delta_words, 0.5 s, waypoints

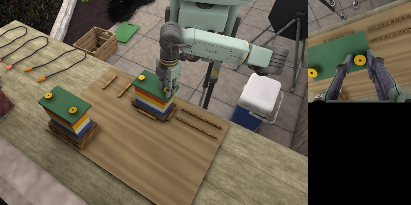R 51 648 564, 0 100 0, 63 0 -77, 34. Base. Camera 824, 0 80 61, 100 0 0

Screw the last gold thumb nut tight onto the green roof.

R up 1 near 1 ccw 68 B500500500
